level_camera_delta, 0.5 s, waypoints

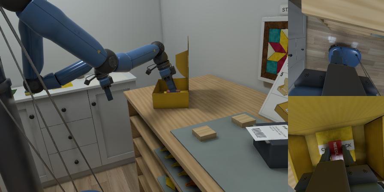R 112 367 1085, 30 95 -6, -17 -1 -99, 41. L -233 406 1167, 16 99 5, 32 0 -95, 0. Base. Camera 419, -4 33 94, 99 10 0

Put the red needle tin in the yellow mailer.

R501510500501500499520 L500500500 B500500500
